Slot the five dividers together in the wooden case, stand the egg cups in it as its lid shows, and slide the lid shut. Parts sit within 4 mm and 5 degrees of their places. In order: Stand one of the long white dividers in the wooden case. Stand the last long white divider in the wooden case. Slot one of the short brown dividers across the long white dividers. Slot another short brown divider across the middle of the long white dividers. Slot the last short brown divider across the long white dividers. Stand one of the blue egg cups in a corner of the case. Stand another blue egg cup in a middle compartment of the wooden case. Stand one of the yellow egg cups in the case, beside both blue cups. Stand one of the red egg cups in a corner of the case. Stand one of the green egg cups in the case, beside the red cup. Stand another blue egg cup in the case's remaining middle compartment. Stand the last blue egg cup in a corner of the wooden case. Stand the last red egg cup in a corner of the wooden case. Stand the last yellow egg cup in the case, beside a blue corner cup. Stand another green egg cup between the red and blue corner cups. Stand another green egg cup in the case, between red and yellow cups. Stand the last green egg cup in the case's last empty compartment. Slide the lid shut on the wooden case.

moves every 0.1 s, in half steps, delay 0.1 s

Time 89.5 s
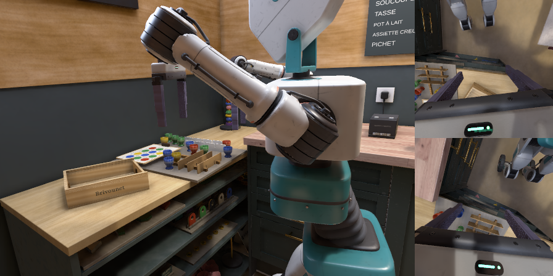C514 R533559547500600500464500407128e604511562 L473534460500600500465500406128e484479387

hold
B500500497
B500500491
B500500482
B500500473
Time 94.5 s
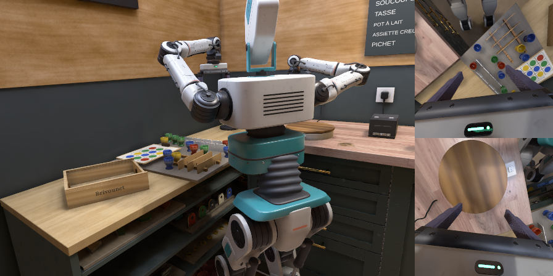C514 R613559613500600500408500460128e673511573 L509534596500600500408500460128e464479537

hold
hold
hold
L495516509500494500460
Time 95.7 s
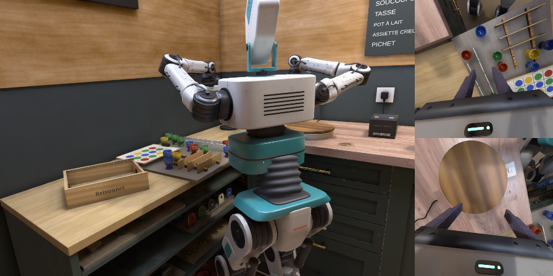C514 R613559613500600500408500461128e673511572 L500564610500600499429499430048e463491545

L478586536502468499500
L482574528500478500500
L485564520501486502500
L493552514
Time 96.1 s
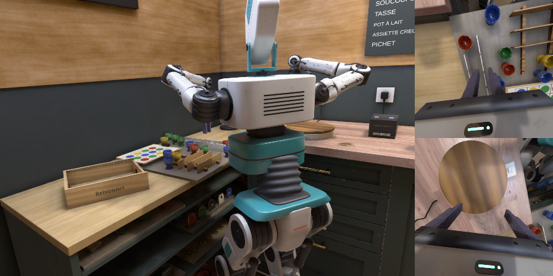C514 R613559613500600500408500461128e673511572 L496582617500600499445499417026e464501550

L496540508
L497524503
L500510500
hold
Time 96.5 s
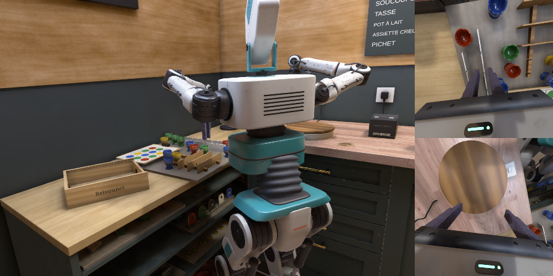C514 R613559613500600500408500461128e673511572 L495590619500600500446500416026e464506552

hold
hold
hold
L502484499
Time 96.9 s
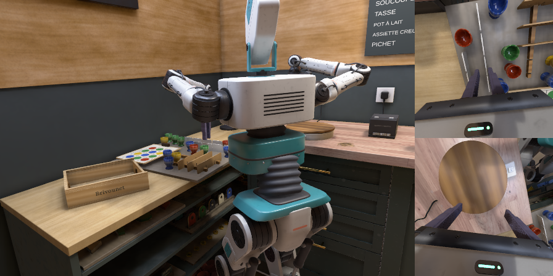C514 R613559613500600500408500461128e673511572 L495590619500600500446500416026e464506552

L506472495
L525470480
L544476466
L550498463
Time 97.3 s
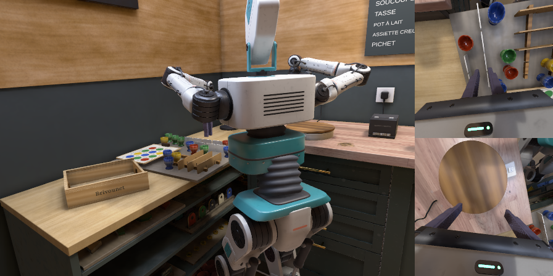C514 R613559613500600500408500461128e673511572 L499585615500600500446500416026e464503551

L544520469e507490499
L526532481
L509530492
L502520499
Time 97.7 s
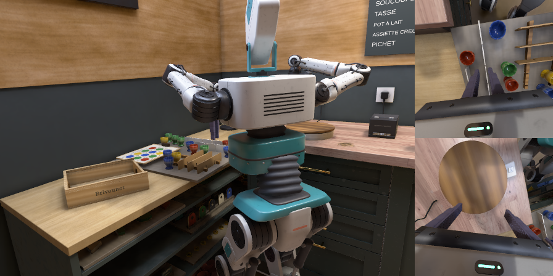C514 R613559613500600500408500461128e673511572 L507589610499600500446500416026e465501550

L502510499
hold
hold
L498500501
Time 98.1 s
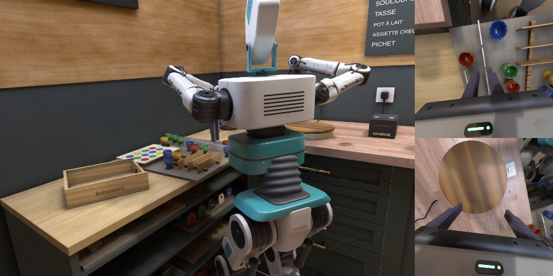C514 R613559613500600500408500461128e673511572 L507591610500600500446500416026e465502551

hold
hold
hold
L509508490
L519516479
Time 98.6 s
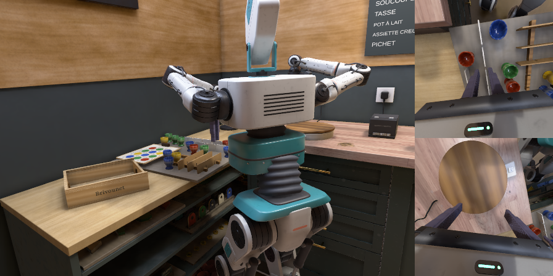C514 R613559613500600500408500461128e673511572 L507591610500600500446500416026e465502551

L517524480
L513528487
L506532492
L503528497
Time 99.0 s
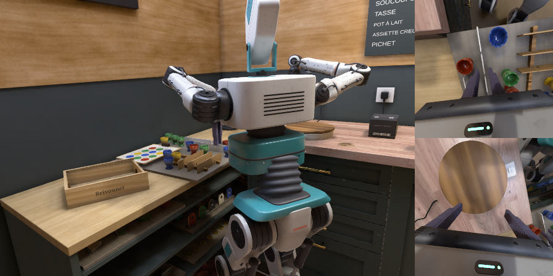C514 R613559613500600500408500461128e673511572 L510596606500600500446500416026e465503551

L500518500
hold
hold
L500498500499500498474
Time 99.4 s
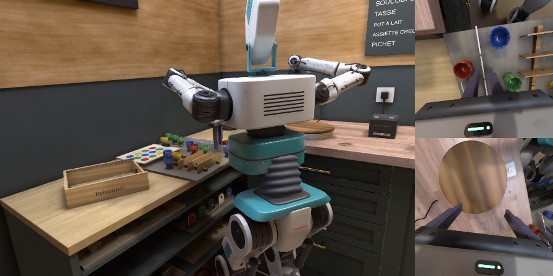C514 R613559613500600500408500461128e673511572 L510600605500600500446500416026e465506552

hold
hold
hold
hold
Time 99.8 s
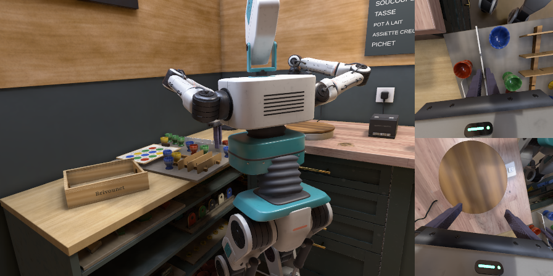C514 R613559613500600500408500461128e673511572 L510600605500600499446500416003e465506552

hold
hold
hold
L500482500
L500458500
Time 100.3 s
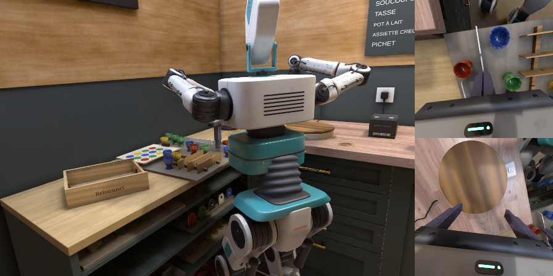C514 R613559613500600500408500461128e673511572 L510599605500600499446500416002e465506552

L500430500e498462486
L495414497e496452480
L469422479500496500500
L444444458500488500500
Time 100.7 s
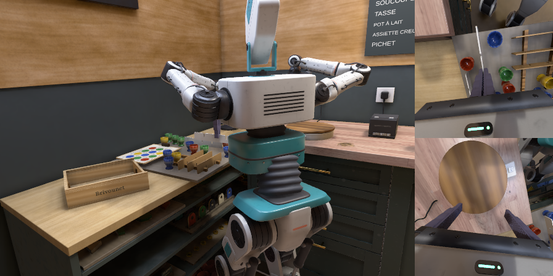C514 R613559613500600500408500461128e673511572 L509583605500600500446500416002e464498549

L427466446500480500500
L419482440498476501500
L418492438497476500500e438486429
L416496440497478500500e443488425
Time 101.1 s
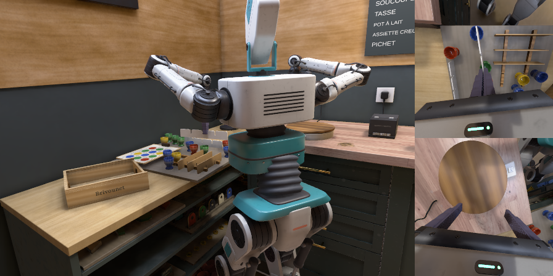C514 R613559613500600500408500461128e673511572 L492577593500600501460501408002e450492536

L416496440498478501500
L418496438498478501500
L418496438498478501500
L416496440498478501500
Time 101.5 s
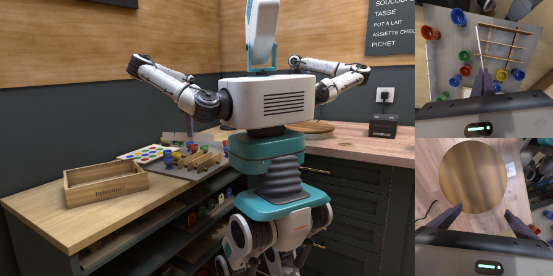C514 R613559613500600500408500461128e673511572 L474576579501600500476500403002e437491518

L416498440498480501500
L416498440498478501500e461538415
L416500440498478501500
L416500440498478501500e471552415
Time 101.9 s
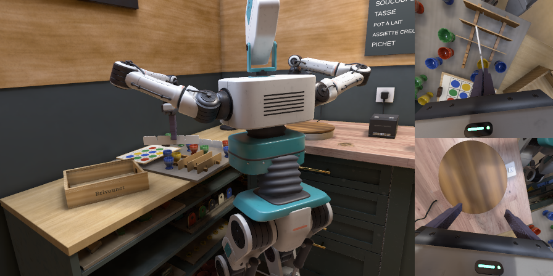C514 R613559613500600500408500461128e673511572 L455575565501600500493501400002e427497499

L416500440498478501500
L416502440498478501500
L416500440498478501500
L416502440498478501500
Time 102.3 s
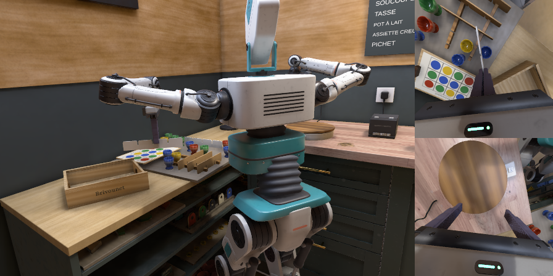C514 R613559613500600500408500461128e673511572 L436575552501600500510500401002e422509480

L416504440498480501500
L416504440498480501500
L416504440500478503500
L416504440500478503500
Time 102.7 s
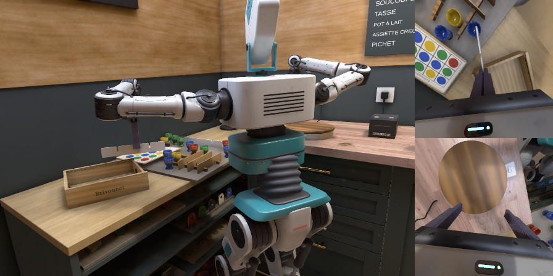C514 R613559613500600500408500461128e673511572 L418576538501600500526500404002e423519465

L419504443498474501500
L421506446498472501500
L433508454498480501500
L447512461498488501500
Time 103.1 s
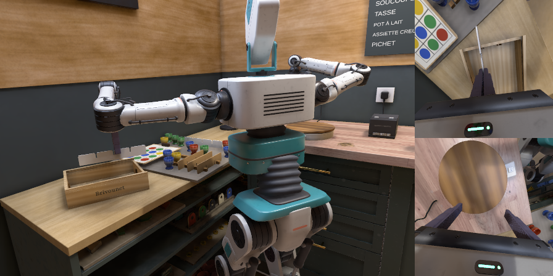C514 R613559613500600500408500461128e673511572 L400578526501600501544500410002e425527457

L460518474
L473522483
L488516492
L496506498
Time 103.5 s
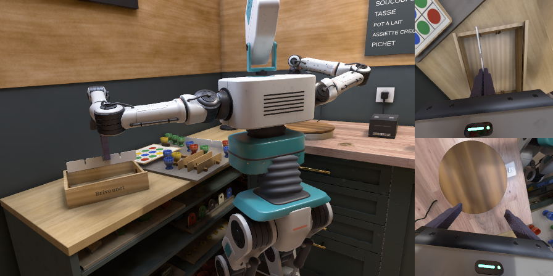C514 R613559613500600500408500461128e673511572 L392582520501600500547499412002e426529455

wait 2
L501500502
hold
L500500500
hold
L500502500
L500510497
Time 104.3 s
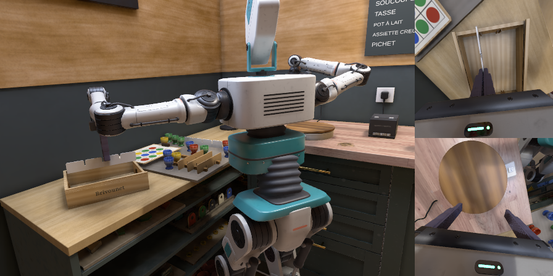C514 R613559613500600500408500461128e673511572 L392582520501600500547500412002e426529455

L501518494500498500500
L499518496
L496514498
L495508497
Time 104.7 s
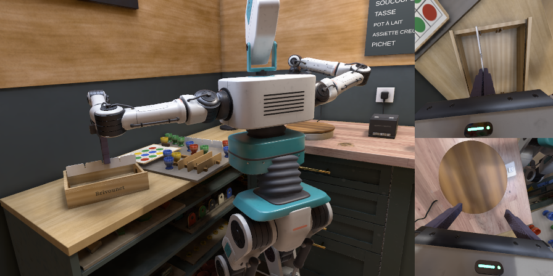C514 R613559613500600500408500461128e673511572 L392586519501600500548500412002e427530454

L495506497
L496510498
L499518498
L500536500
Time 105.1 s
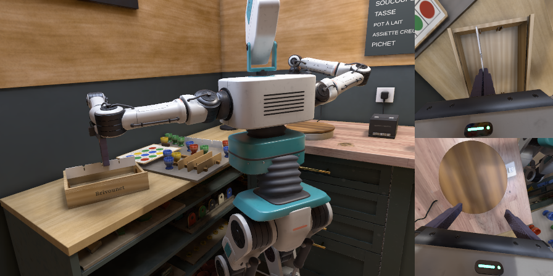C514 R613559613500600500408500461128e673511572 L391588519501600500548500412002e427530454

L500550500
L500548500
L500542500
L500534500
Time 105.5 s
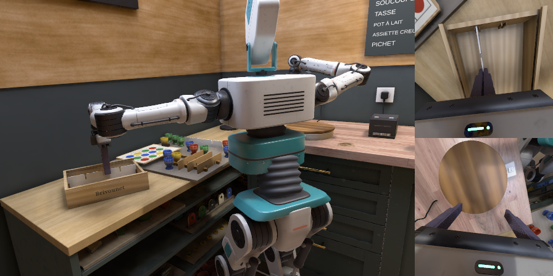C514 R613559613500600500408500461128e673511572 L391598519501600500548500412002e427530453

L500526500
L500514500
hold
hold
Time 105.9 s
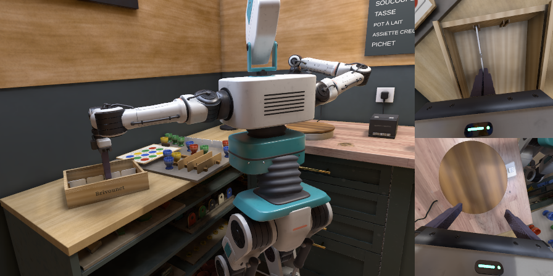C514 R613559613500600500408500461128e673511572 L391601519501600500548500412002e427530453

L502506499498500501512
L502502499
hold
hold
hold
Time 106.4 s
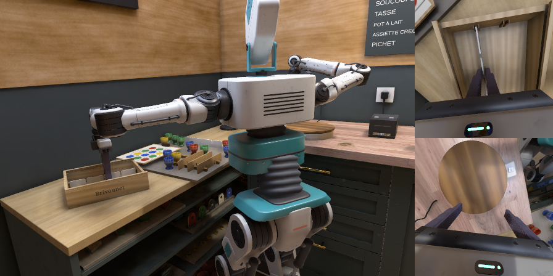C514 R613559613500600500408500461128e673511572 L392602519500600500548500412014e427530453

L498498501
hold
hold
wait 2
L500478500
